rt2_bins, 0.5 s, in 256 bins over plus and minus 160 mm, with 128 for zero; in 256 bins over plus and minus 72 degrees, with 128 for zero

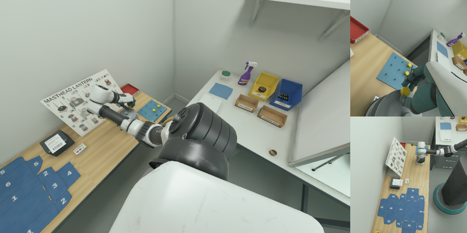R 479 -428 973, 0 0 -100, -31 -95 0, 16, tips 16 31 125, 24 62 125, 6 61 125, -10 43 56, -22 42 51. Base. Head -69 54. Camera 19 -73 1553, 21 -55 -81, -93 -37 0

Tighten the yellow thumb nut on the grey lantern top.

0 126 126 128 128 128 217 195 128 126 128 128 131 128 128 131 128 128 128 130 128 128 128 128 128 128 128 128
